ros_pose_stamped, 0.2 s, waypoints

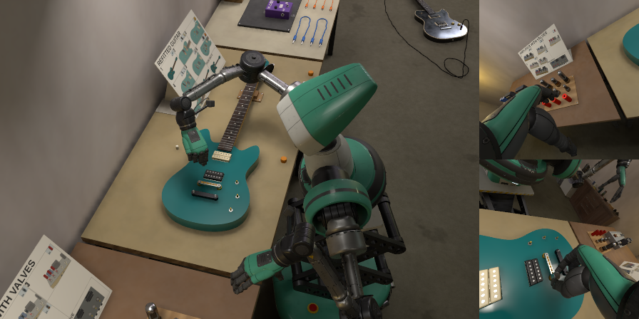R 491 -130 136, 1 -2 -100, -40 92 -2, 4, tips 15 33 124, 16 60 126, 6 45 63, -10 43 56, -22 42 51. L 337 415 259, 0 0 -100, -100 0 0, 96, tips 15 12 123, 21 -106 124, 4 -106 125, -13 -107 122, -28 -104 102. Base. Camera 393 1038 1400, -2 -68 -74, -100 6 -3
right_pose: {position: {x: 0.4906, y: -0.1302, z: 0.1364}, orientation: {x: -0.205, y: 0.979, z: -0.010, w: 0.003}}
right_gripper: {position: 0.0040}
right_thumb: {thumb_x: 0.0151, thumb_y: 0.0335, thumb_z: 0.1241}
right_index: {index_x: 0.0155, index_y: 0.0599, index_z: 0.1256}
right_middle: {middle_x: 0.0064, middle_y: 0.0451, middle_z: 0.0630}
right_ring: {ring_x: -0.0101, ring_y: 0.0433, ring_z: 0.0557}
right_little: {little_x: -0.0221, little_y: 0.0417, little_z: 0.0509}
left_pose: {position: {x: 0.3373, y: 0.4155, z: 0.2587}, orientation: {x: -0.707, y: 0.707, z: 0.000, w: 0.000}}
left_gripper: {position: 0.0960}
left_thumb: {thumb_x: 0.0150, thumb_y: 0.0120, thumb_z: 0.1231}
left_index: {index_x: 0.0211, index_y: -0.1057, index_z: 0.1242}
left_middle: {middle_x: 0.0040, middle_y: -0.1062, middle_z: 0.1253}
left_ring: {ring_x: -0.0125, ring_y: -0.1069, ring_z: 0.1215}
left_little: {little_x: -0.0282, little_y: -0.1044, little_z: 0.1022}
base: {forward: 0.0000, left: 0.0000, turn_left: 0.000}

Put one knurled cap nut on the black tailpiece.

right_pose: {position: {x: 0.4708, y: -0.0804, z: 0.1360}, orientation: {x: -0.392, y: 0.920, z: -0.009, w: 0.001}}
right_gripper: {position: 0.0000}
right_thumb: {thumb_x: 0.0160, thumb_y: 0.0417, thumb_z: 0.1213}
right_index: {index_x: 0.0165, index_y: 0.0511, index_z: 0.1225}
right_middle: {middle_x: 0.0063, middle_y: 0.0451, middle_z: 0.0630}
right_ring: {ring_x: -0.0103, ring_y: 0.0436, ring_z: 0.0556}
right_little: {little_x: -0.0217, little_y: 0.0417, little_z: 0.0509}
left_pose: {position: {x: 0.3371, y: 0.4155, z: 0.2582}, orientation: {x: -0.707, y: 0.707, z: 0.000, w: 0.000}}
base: {forward: 0.0002, left: 0.0000, turn_left: 0.000}
